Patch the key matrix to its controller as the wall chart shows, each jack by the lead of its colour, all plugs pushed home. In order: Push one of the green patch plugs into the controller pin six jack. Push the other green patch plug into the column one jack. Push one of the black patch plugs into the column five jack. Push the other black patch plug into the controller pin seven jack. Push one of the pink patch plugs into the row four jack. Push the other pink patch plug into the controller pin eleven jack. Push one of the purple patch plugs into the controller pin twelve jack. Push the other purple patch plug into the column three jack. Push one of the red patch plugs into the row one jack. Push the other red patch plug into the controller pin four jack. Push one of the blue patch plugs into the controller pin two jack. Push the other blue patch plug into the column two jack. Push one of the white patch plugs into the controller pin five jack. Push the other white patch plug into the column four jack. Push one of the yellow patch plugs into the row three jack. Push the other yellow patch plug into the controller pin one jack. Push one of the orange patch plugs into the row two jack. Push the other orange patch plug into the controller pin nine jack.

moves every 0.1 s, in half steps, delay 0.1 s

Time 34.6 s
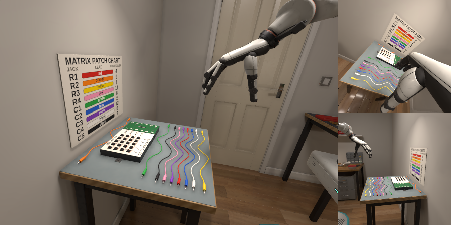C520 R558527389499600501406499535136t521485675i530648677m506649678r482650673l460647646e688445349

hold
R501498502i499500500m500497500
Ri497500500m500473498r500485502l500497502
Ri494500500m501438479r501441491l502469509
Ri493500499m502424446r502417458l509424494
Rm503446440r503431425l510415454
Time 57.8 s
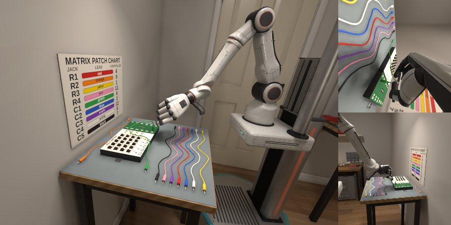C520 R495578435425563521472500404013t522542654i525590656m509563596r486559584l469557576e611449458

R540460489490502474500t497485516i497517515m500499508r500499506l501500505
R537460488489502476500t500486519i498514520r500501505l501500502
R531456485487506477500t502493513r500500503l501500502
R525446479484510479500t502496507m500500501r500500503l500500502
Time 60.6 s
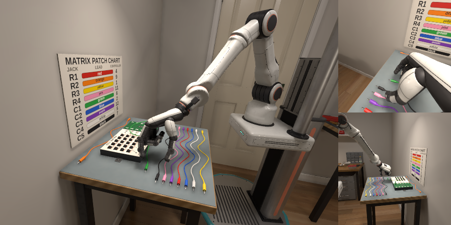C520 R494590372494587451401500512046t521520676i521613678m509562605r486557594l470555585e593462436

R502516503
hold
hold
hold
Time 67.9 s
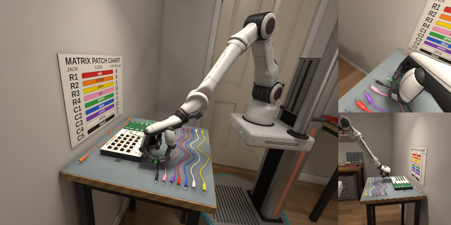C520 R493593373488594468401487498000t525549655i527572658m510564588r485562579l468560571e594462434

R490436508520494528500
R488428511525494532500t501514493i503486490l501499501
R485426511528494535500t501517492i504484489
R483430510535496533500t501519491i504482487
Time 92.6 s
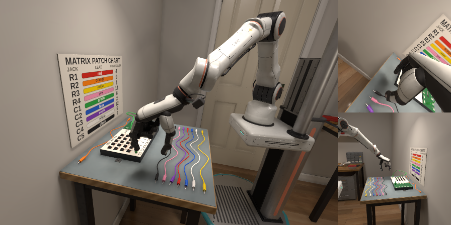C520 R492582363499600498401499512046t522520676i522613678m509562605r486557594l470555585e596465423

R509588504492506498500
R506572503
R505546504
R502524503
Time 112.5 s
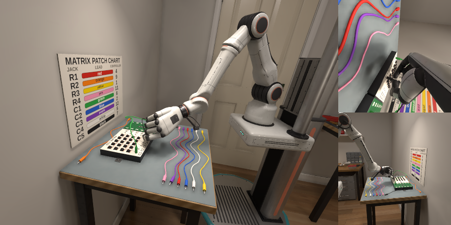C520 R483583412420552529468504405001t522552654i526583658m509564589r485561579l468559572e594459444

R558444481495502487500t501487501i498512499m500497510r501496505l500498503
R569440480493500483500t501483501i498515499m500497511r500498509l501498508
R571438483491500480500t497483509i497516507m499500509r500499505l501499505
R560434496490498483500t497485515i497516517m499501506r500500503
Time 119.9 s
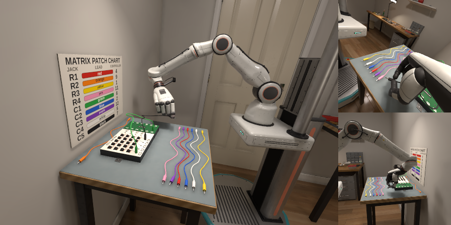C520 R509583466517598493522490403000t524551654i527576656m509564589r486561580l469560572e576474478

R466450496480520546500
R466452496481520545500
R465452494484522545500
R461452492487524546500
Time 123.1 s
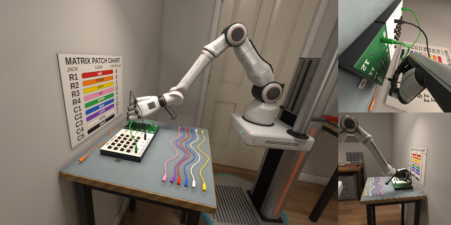C520 R452585456422548540452497412000t524552656i527576657m509564589r486561580l469560572e578469460

R491500496493500492500
R495502498
R503506501498500497500
R510506501
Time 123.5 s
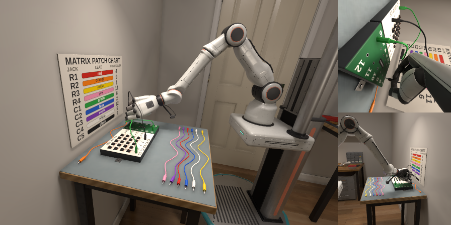C520 R450586455424552539452496412000t524552656i527576657m509564589r486561580l469560572e578470461

R514506501
R516506500
R514504501t505527484i506474483
R513504499498500501500
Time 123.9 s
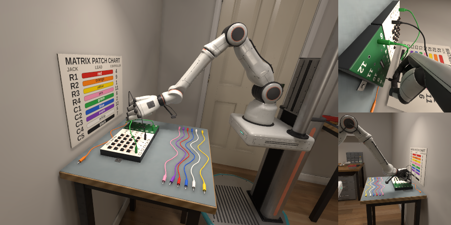C520 R452586455424553539452496412000t523553656i526577658m509564589r486561580l469560572e579469461

R510506497497500502500
R507508496
R503506498
hold
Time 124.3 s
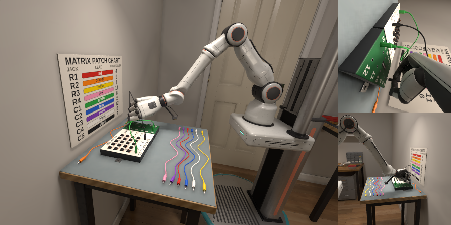C520 R453587455424553538452494412000t523553656i526576659m509564589r486561580l469560572e578469461

hold
hold
R503504498
R503506498
R506508499
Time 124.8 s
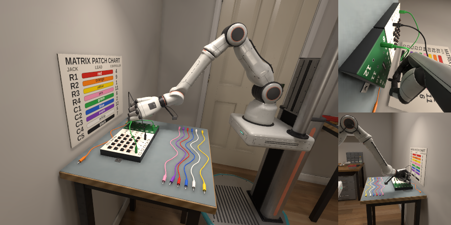C520 R453588454424553538452494412000t523553656i526576659m509564589r486561580l469560572e578469460

hold
R504504500
hold
hold
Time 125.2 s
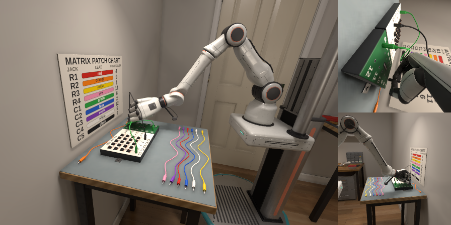C520 R453588454424552538452494412000t523553656i526576659m509564589r486561580l469560572e578470460

R504508500
R506512499
R506518499499500498500
R509524500
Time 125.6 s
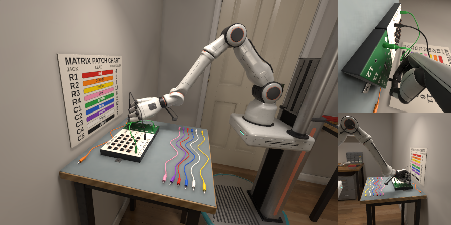C520 R453589454424552538452494412000t522553655i526576659m509564589r486561580l469560572e577470460

R509526500
R509526500500500496500
R512530500
R512532500
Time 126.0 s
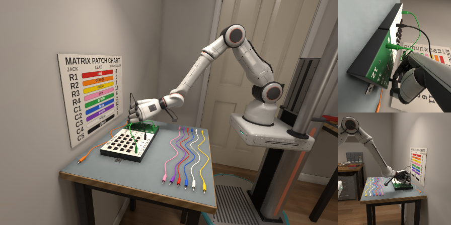C520 R454590454424553538452494412000t521553655i526576659m509564589r486561580l469560572e576471461

hold
hold
hold
R509516500t508523491i505477486m500499501r499500501l501499501
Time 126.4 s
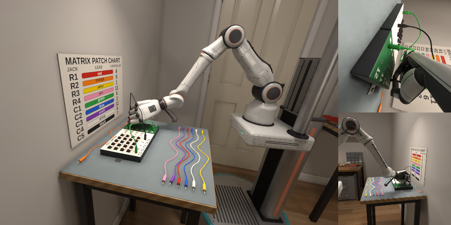C520 R454592454424553537452494412000t519553655i526576659m509564589r486561580l469560572e576472461

R506506499500502500500t504505507i500496504m500497505r500499502l502497503
R506490499t506477519i497519514m500500509r500497509l501498507
R502472499t499467519i496532515m500499509r500498507l501498507
R502458499500500500500t499466512i497534511m500500506r500499505l500499505
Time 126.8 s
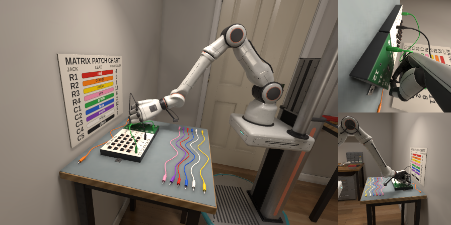C520 R454588454424553538452494413032t521528675i522601675m509562598r486558588l470557579e578470460

R517454493498498497500t498485504i498520505m499500508r500500503
R529452486494498490500i499507502m499500506r500500503l500500502
R536454482490500483500r500500503l500500502
R541458479488500479500i500499500r500500503l500500502
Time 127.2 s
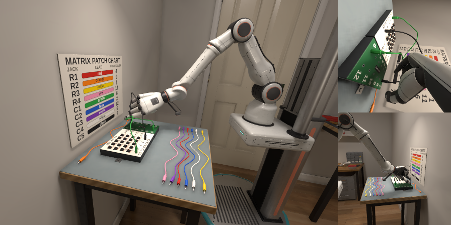C520 R459580451428560535452494413046t521520677i521613678m508562605r486558591l469556582e587462460

R541460479487498477500r500500503l501500502
R536464482487498477500r500499502l501500502
R534468483488500479500l501499502
R533466481487502480500
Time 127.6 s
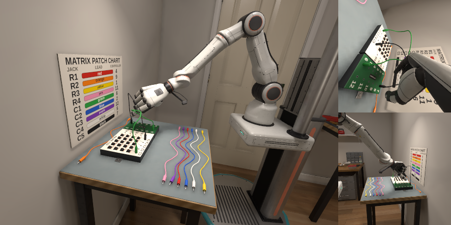C520 R468573446438573528452494412046t521520677i521613678m508562605r486557594l470556584e597455460

R534462479483502482500
R531456474478504485500
R529454470474508490500
R526450465469512494500
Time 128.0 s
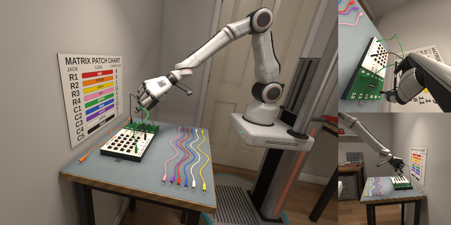C520 R476563439448584516447483417046t521520677i521613678m508562605r486557594l470555585e605451460

R525448459466516501500
R522448453464518506500
R520452450463520507500
R518460451464522506500
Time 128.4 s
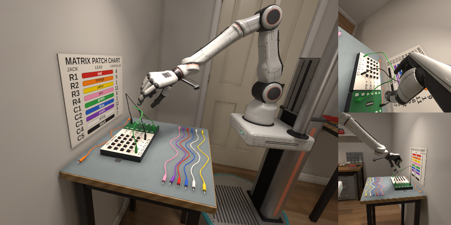C520 R480552427446584501437460433046t521520677i521613678m508562605r486557594l470555585e614448459

R519466448465522508500
R521474447467522507500
R521478447470522503500
R519484448471522502500
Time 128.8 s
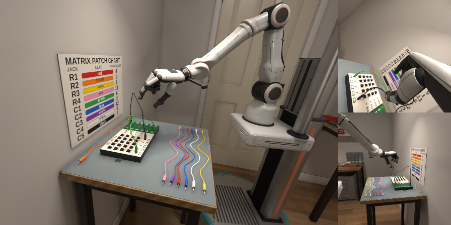C520 R484546415442581490429444457046t521520677i521613678m508562605r486557594l470555585e620447457

R519490448473522501500
R520498445477522499500
R519504444479524496500
R519512444480524493500
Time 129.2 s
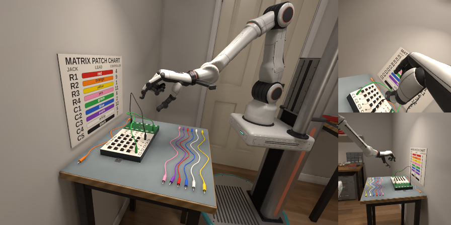C520 R488546402442580486422440481046t521520677i521613678m508562605r486557594l470555585e621447453

R518516446482524492500
R518520446482526489500
R518526446483528486500
R517534445487528484500
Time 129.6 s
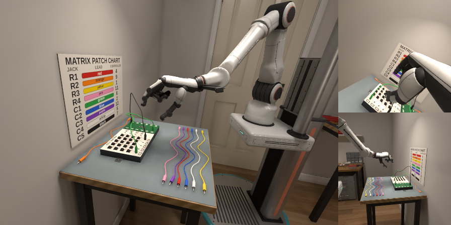C520 R492552390446583486416446505046t521520677i521613678m508562605r486557594l470555585e618448447

R517540445487528480500
R517544445486530478500
R517552445485532474500
R517560445484532472500
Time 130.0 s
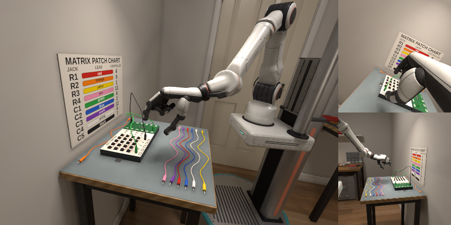C520 R495562379457589488412461528046t521520677i521613678m508562605r486557594l470555585e612453435

R515566446485532469500
R515570448484532468500
R515576453483530466500
R513576461485526469500
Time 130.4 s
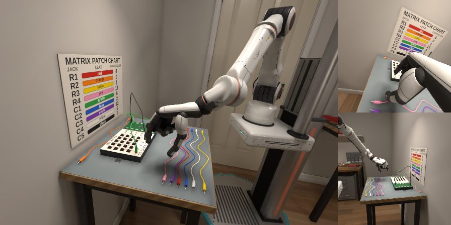C520 R499578367476596485416487552046t521520677i521613678m508562605r486557594l470555585e603461423

R510570474488518479500
R507560484492510486500
R504540495
R501520502
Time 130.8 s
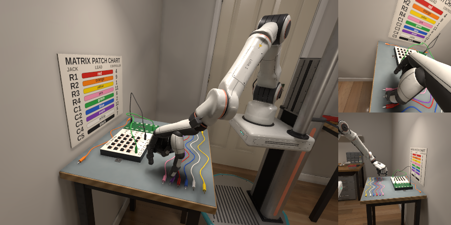C520 R501592362486597481420500560046t521520677i521613678m508562605r486557594l470555585e597468417

R502508503
hold
hold
hold
R501496502498498501500
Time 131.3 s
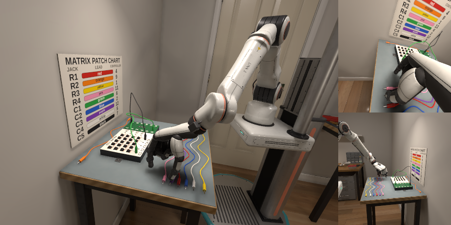C520 R501593362486597481420500560046t521520677i521613678m508562605r486557594l470555585e597469417

R501496502497492502500
R499496503493484504500
R498496505490478506500
R497496506486472508500
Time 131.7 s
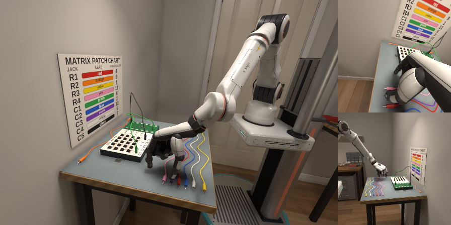C520 R500593362485596475414500551046t521520677i521613678m508562605r486557594l470555585e598466420

R498500505484470509500
R498500505485472506500
R500500504487474505500
R500500504490482503500
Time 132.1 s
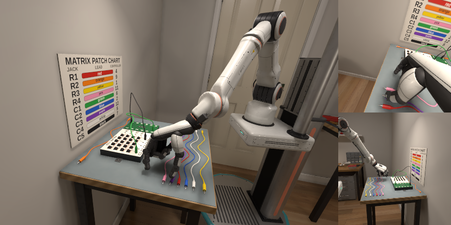C520 R500593362488592463405500531046t521520677i521613678m508562605r486557594l470555585e597463426

R502502503494490501500
R501500502496494500500
hold
hold
